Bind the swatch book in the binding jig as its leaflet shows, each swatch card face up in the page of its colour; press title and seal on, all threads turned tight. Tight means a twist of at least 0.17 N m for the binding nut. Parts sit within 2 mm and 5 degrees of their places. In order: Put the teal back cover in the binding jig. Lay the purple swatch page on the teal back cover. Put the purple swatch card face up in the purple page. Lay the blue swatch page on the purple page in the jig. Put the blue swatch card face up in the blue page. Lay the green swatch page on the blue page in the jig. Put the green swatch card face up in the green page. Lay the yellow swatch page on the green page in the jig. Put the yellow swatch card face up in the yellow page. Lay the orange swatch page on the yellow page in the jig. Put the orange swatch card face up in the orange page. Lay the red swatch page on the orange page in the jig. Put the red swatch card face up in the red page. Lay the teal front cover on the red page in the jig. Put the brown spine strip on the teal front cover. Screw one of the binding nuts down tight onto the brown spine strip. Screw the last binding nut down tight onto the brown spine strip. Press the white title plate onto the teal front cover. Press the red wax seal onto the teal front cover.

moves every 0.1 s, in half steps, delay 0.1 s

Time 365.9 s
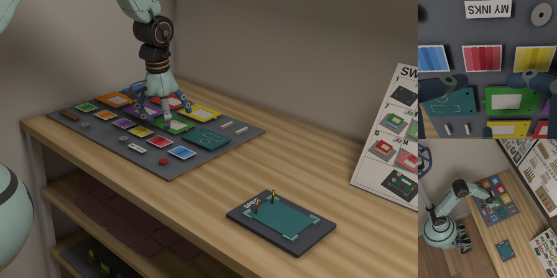C526 R472629535507599508472495596089t500465636i530517637m424544644e432497492

R443506586
R443506588501500502500
R445508587
R449506580499498502500
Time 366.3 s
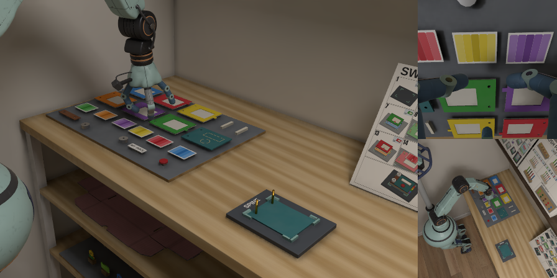C526 R459630554506600507472495596089t500465636i530517637m424544644e427501502

R456504569
R467504553
R478504535
R487502519
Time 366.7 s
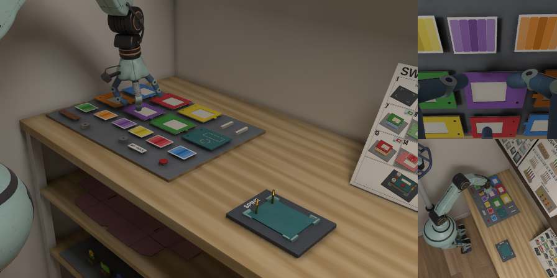C526 R450632570505600506471495596089t500465636i530517637m424544644e422506510

hold
hold
hold
hold
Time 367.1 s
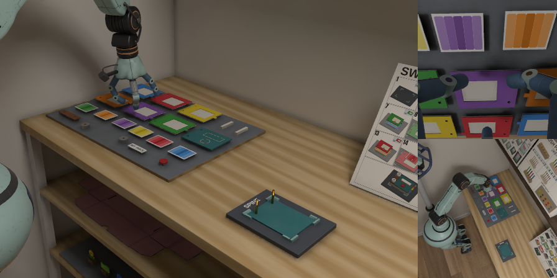C526 R448632572505600507471495596089t500465636i530517637m424544644e421507511

R499516496502498501500
R498532493
R497536495
R499532498
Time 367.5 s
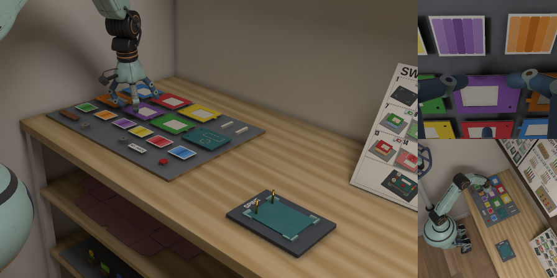C526 R448635571505600508470494595089t500465636i530517637m424544644e422509512

R501522498
R500512500
hold
hold
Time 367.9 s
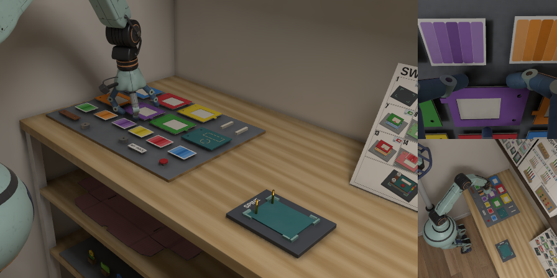C526 R447640571505600508470494595089t500465636i530517637m424544644e423511514

R500500500
hold
Rm505497503
Rm506497502
hold
Rm504498501
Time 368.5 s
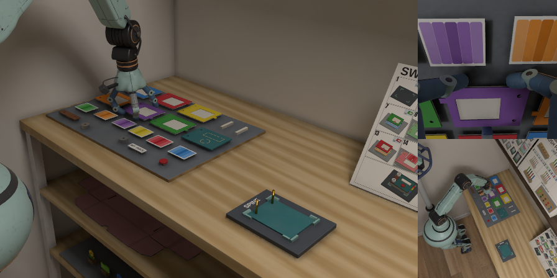C526 R447640571505600508470494595086t500465636i530517637m428541646e423511514

Rm504498501
Rm505497501
Rm505498501
Rm506498501
Rm507497501
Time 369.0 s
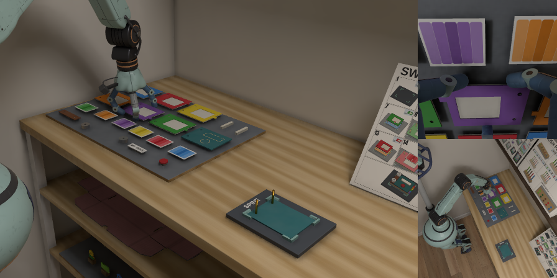C526 R447640571505600508470494595085t500465637i531517637m431540646e423511514

Rm508496502
Rm508495503
Rm508494504
Rm508493505
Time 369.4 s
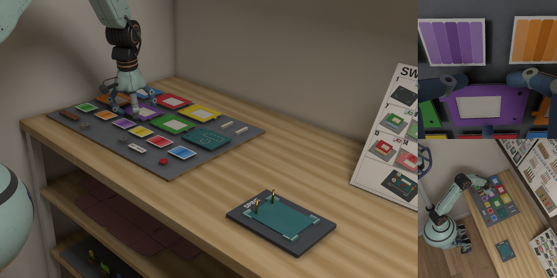C526 R447640571505600508470494595084t500465637i532517637m432540646e423511514

R500498500
R501484498
R503466497
R510446486
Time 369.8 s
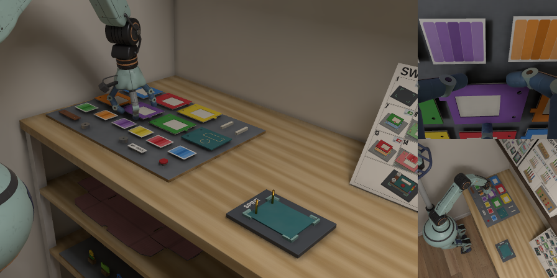C526 R447638571505600508470494595084t500464637i532517637m432539648e423510513

R519438470
R533450447
R547470426m495504497
R554486417500502500500m493505496
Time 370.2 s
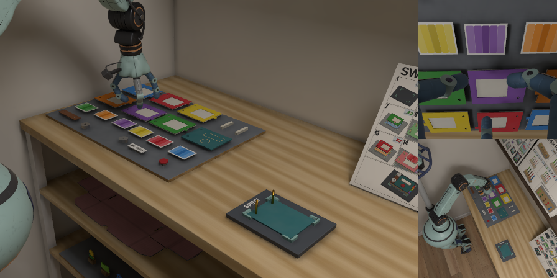C526 R453627562505600508470493595077t500465637i531518637m439534650e423502505

R535496447
hold
hold
R500500500500500500500m497502500
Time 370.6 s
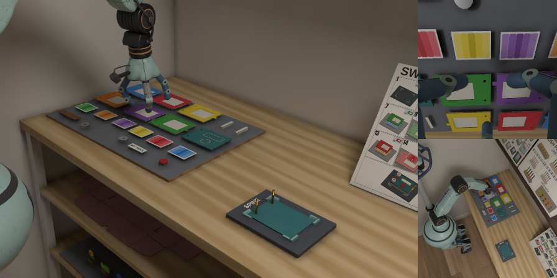C526 R459626553505600509471493595083t500465637i531518637m433538647e426498499

Rm493504498
Rm493504498
Rm493504497
Rm496503498
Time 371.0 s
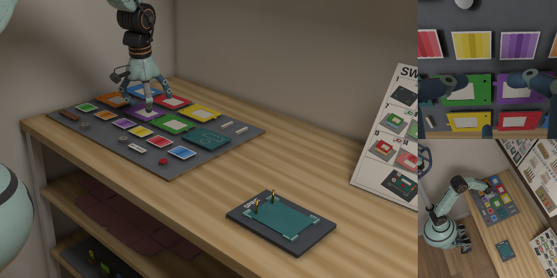C526 R459625553505600509471493595088t500465637i531518637m426542645e426498499

hold
hold
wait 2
R490500514
R480500528498498499500
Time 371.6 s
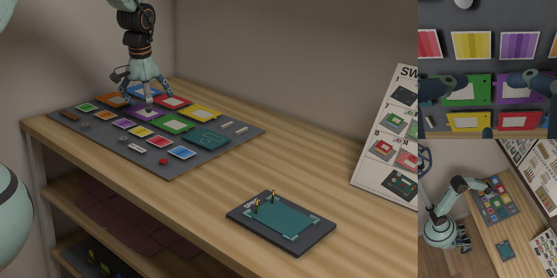C526 R459625553505600509471493595090t500465636i531518637m423544644e426498499

R472500542499496498500
R465502553499496498500
R463512554497496497500
R466522551
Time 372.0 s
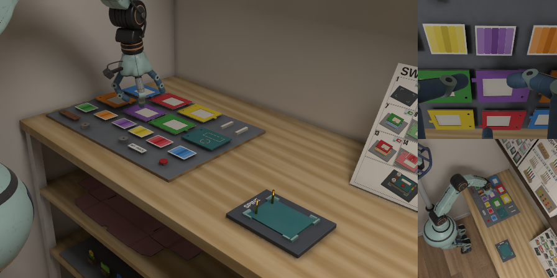C526 R452626563506600507469495595090t500465636i531518637m423544644e423500503

R477530533
R490530514500498500500
R497518503
R500506500
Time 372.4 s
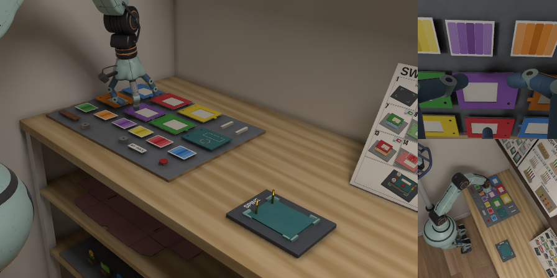C526 R448632569507600506467497594090t500465636i531518637m423544644e421505510

hold
hold
hold
R501516498
R502532499502502499500
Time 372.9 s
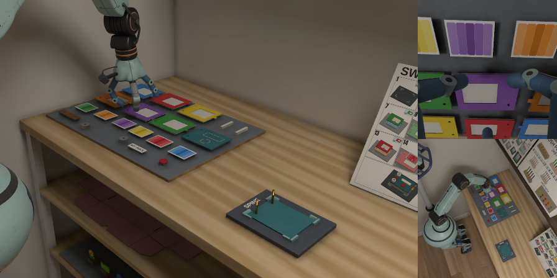C526 R448632569507600506467496594090t500465636i531518637m423544644e421506510

R502536501
R500530500500500500500
R500520500
R500512500
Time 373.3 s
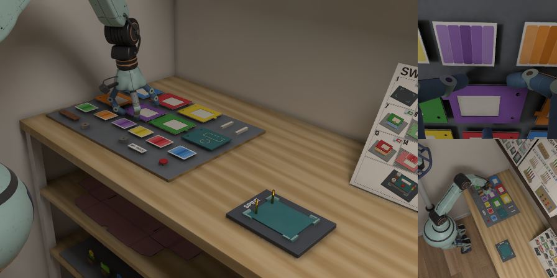C526 R448640569507600507468496595090t500465636i531518637m423544644e423510513

hold
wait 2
Rm507496503
hold
Rm507496503
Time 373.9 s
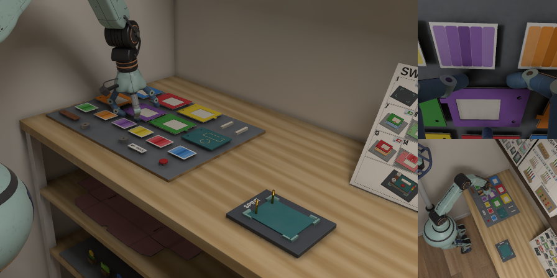C526 R448640569507600507468496595090t500465636i531518637m424544644e423511514

Rm505497501
Rm504497501
Rm505497501
Rm507496501
Rm508495502
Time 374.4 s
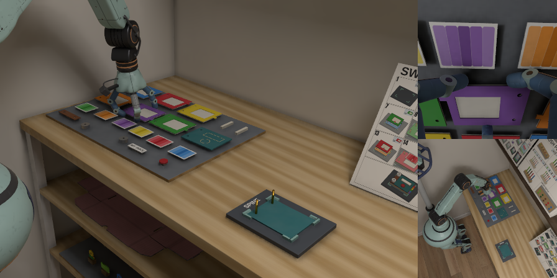C526 R448640569507600507468496595085t500465637i531517637m431540646e423511514

Rm509495502
Rm509494504
hold
Rm508494505
R500498500
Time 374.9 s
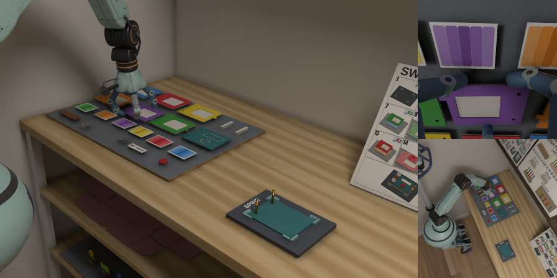C526 R448640569507600507468496595084t500464637i532517637m432539646e423511514

R501484498
R503466497
R508448488
R516440473m494504497
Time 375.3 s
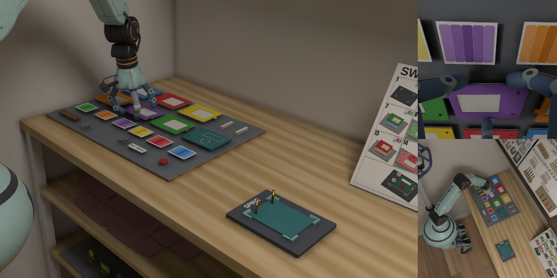C526 R449637568507599507468496594079t500465637i531517637m438535650e422508512

R533450449500502500500m493505496
R538468444
R521488468
hold
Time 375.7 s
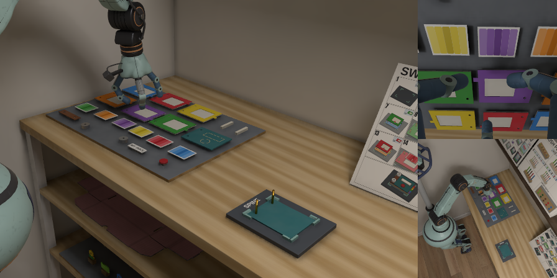C526 R455626559507599508468495595082t500465637i531518637m433538647e423500503

hold
R500500500500500500500m493504498
hold
Rm493504498
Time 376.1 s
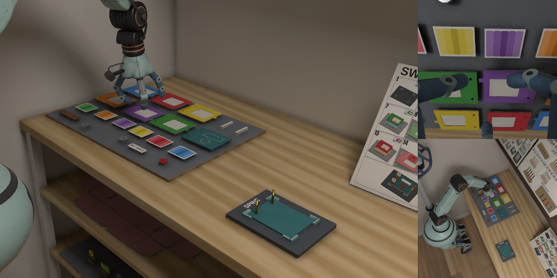C526 R455626558507599507468495595084t500465637i531518637m431540646e423499502

Rm495503498
hold
hold
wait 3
R490500514
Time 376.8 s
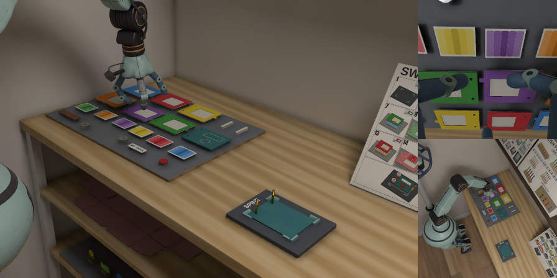C526 R455626558507599507468495595090t500465636i531518637m423544644e423499502

R478502529
R471508540499500502500
R468516543
R477528533
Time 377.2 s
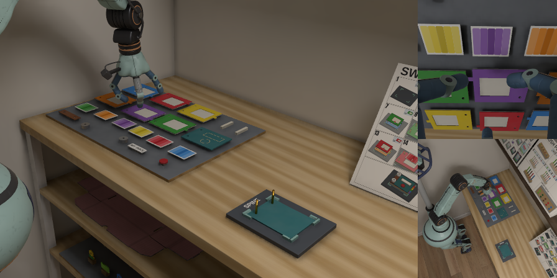C526 R451627564507600507468495595090t500465636i531518637m423544644e422501505

R488532515
R496520505
R499506502
hold
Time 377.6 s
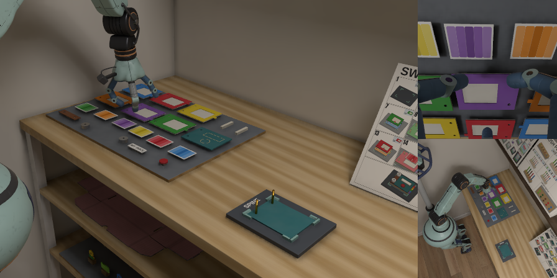C526 R448632568506600507469495595090t500465636i531518637m423544644e421505510

hold
hold
R501516498
R501534498501500502500
R502536499
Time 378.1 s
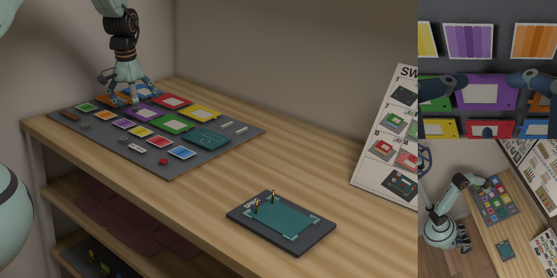C526 R448634568506600507468495595090t500465636i531518637m423544644e421506510

R502530501
R500522500
R500512500
hold
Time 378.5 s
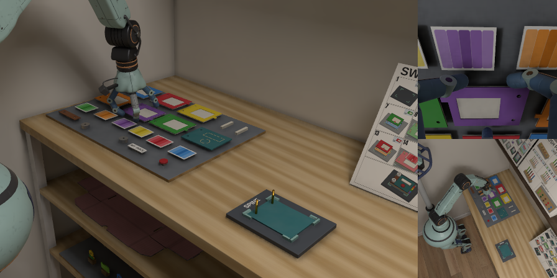C526 R448640568505600508469494595090t500465636i531518637m423544644e423510513

hold
Rm506497503
Rm507496502
hold
Rm505497501
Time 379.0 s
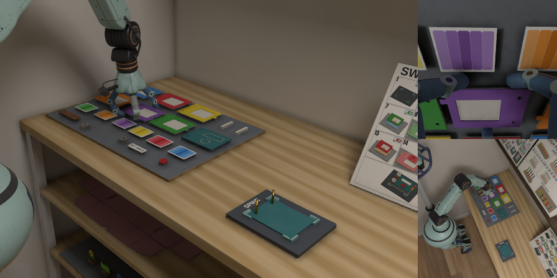C526 R448641568505600508469494595088t500465636i531518637m427542645e423510513

Rm505497501
Rm507496502
Rm509495503
Rm510494504
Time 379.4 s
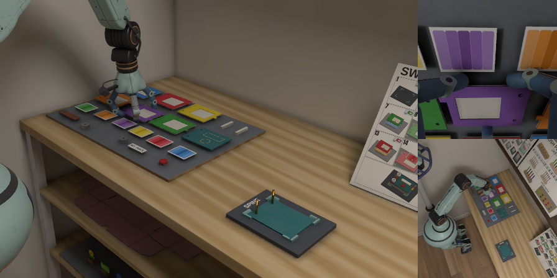C526 R448641568505600508469494595084t500465636i531517637m431540646e423510513

Rm511493504
Rm511493504
Rm511493504
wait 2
R500496500
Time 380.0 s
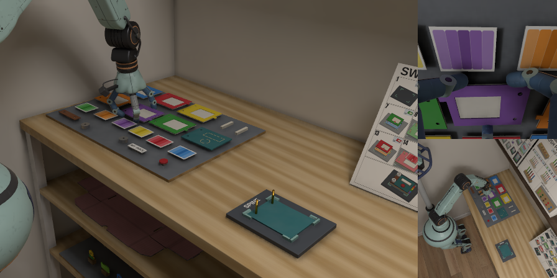C526 R448641568506600508469494595084t500464636i532517637m432539647e423510513

R500490500
R498484499
R500480500
R500482500
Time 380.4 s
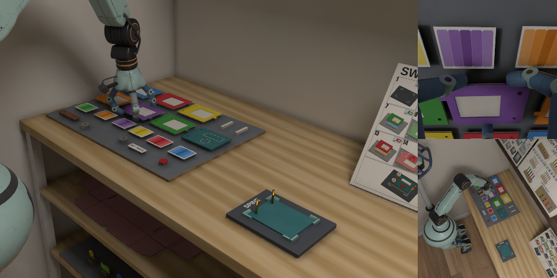C526 R448638568505600508469494595084t500464637i532516637m433539647e423509512

R500484500
hold
hold
hold
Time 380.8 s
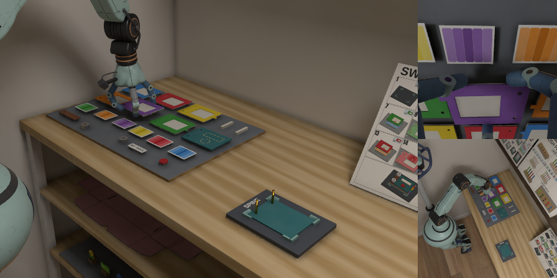C526 R448635568505600508469494595084t500464637i532516637m433539647e422507511

hold
R500488500
R500478500
R500468500
R500464500
